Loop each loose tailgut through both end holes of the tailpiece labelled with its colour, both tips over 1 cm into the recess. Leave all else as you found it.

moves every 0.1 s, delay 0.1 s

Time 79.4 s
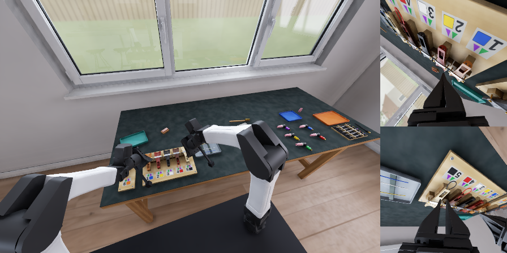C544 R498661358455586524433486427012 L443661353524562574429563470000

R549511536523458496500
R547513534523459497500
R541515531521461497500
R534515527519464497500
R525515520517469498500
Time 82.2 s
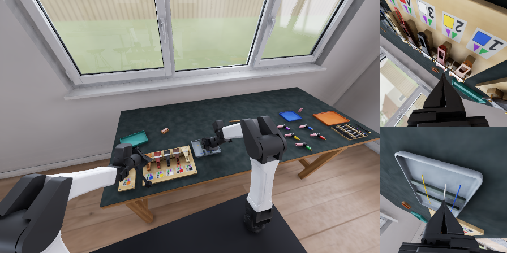C544 R523674379441579517520534408000 L443662353524562574429563470000

R499499499
R497491496499501500500
R493483492498504501500
R486480484495511503500
R480482477492518505500
R473485469488525507500
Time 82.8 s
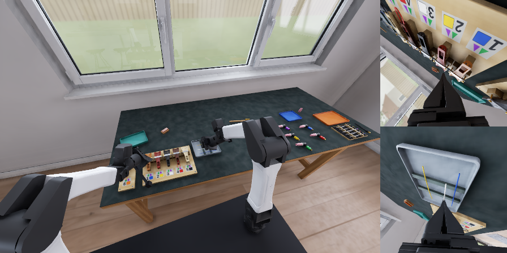C544 R520669376441579518515533407000 L443662353524562574429563470000

R467487465486529509500
R463489460484532510500
R460492457482535510500
R458495454481536510500
R456497453481538511500
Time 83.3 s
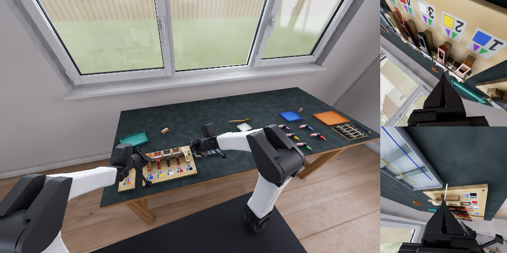C544 R505664360441576528467509406000 L443661353524562574429563470000

R456498454482538511500
R457499456482537511500
R459502460483535510500
R462505464484532509500
R466507471486529508500
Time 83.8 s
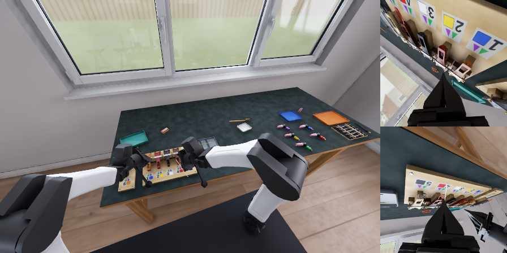C544 R484663339448576539422475443000 L443661353524562574429563470000

R470508477488525507500
R477509486492517505500
R484510494495510503500
R491507499
hold
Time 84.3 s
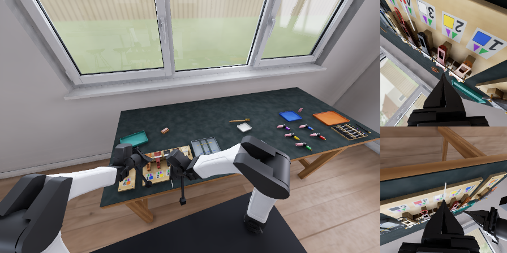C544 R472667330454578543411460477000 L443661353524562574429563470000

hold
hold
R499500502502497501500
R500500504504494502500
R500501504503494501500
R501502504
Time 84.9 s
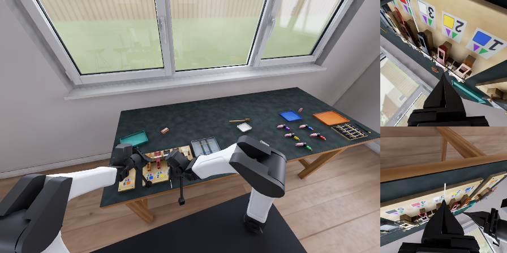C544 R471668331452577543412459475000 L443661353524562574429563470000

hold
hold
hold
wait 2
R499500504
R500501507
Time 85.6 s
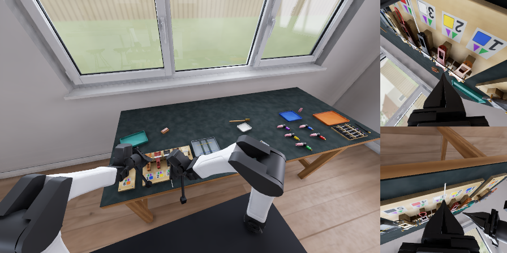C544 R471668332452576542413460472000 L443661353524562574429563470000

R499501508
R499500506
R499500504
R499499504
hold
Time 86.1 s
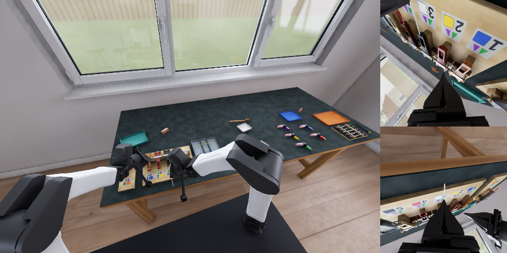C544 R471669334451577541413460472000 L443661353524562574429563470000

hold
R499497499
R499497496
R500497498
R500499502
R500499505
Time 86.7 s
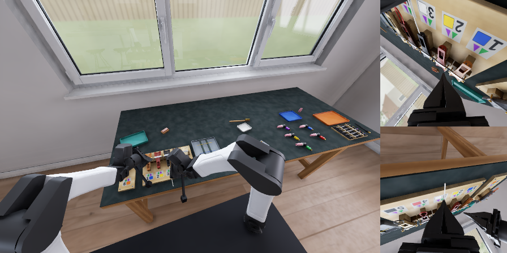C544 R472669333451577542413460472000 L443661353524562574429563470000

R499500505
R499500506
R499500506
R499499506
hold
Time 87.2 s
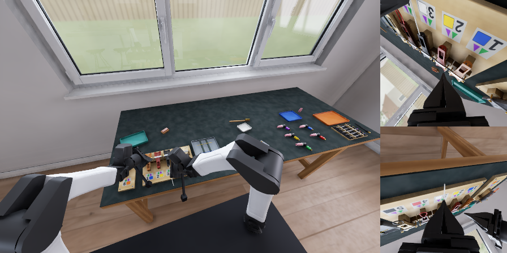C544 R472669334451577541413460472000 L443661353524562574429563470000

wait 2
R498497500
R498496496
R499497498
R499498503
R499499505
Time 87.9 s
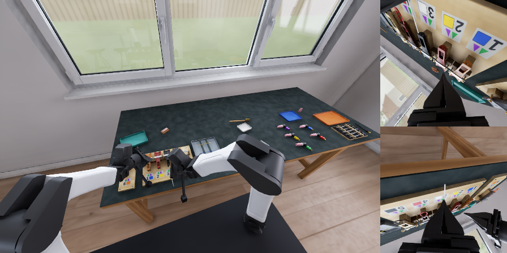C544 R472669333451577542413460472000 L443661353524562574429563470000

R499500505
R499500506
R499500506
R499499506
hold
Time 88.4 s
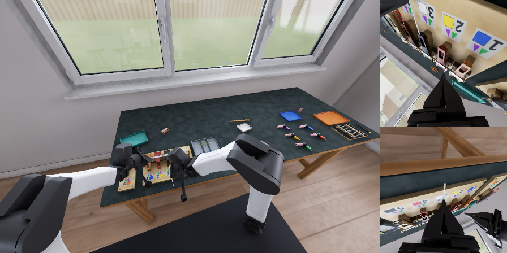C544 R472669334451577541413460472000 L443661353524562574429563470000

hold
hold
R499498501
R499497498
R499497496
R499497496
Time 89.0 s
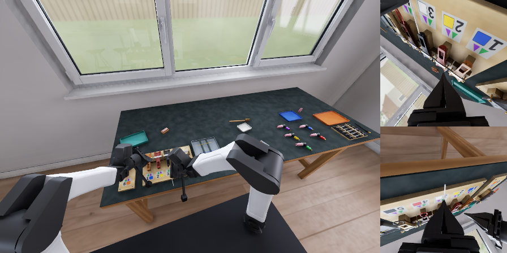C544 R472669333451577541413460472000 L443661353524562574429563470000

R498498497
R498498499
hold
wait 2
R500499503
R500499506
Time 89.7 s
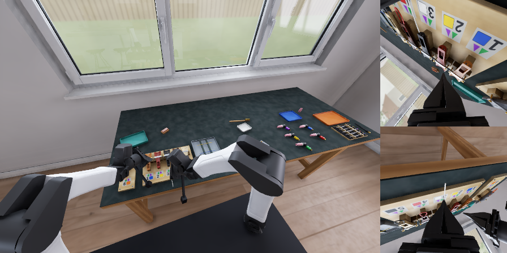C544 R472669332451577542413460472000 L443661353524562574429563470000

R499500506
R499500507
R499500506
R499500506
hold
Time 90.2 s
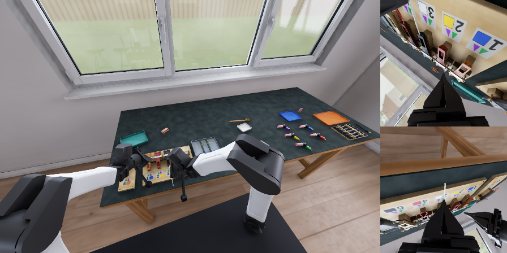C544 R472669334451577541413460472000 L443661353524562574429563470000

hold
hold
R499498500
R499498496
hold
R500500502
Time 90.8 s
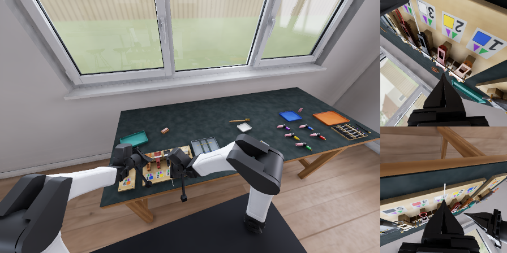C544 R471669333451577542413460472000 L443661353524562574429563470000

R500500505
R500500505
R500500506
R499500506
R499499506
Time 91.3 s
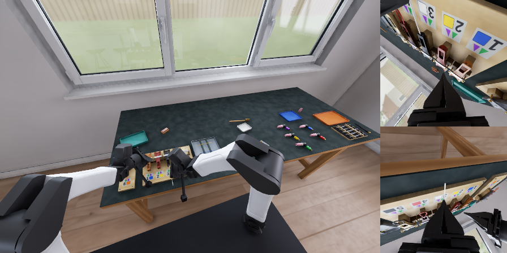C544 R471669334451577541413459472000 L443661353524562574429563470000

R499498506
hold
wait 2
R499497500
R499496496
R499496498
